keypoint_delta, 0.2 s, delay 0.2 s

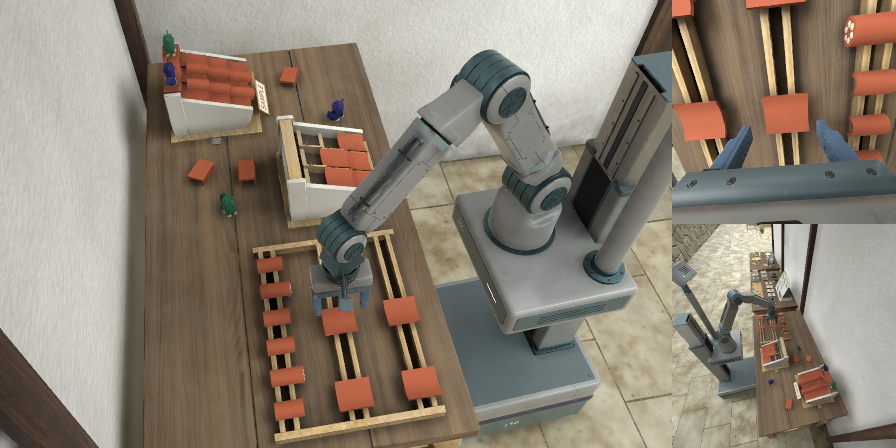R 15 1094 658, 0 100 0, -99 0 -17, 80. Base. Camera 1169, 0 79 62, 100 -1 0

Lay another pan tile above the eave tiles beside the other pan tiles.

R499514492500499500500499501 B500500500
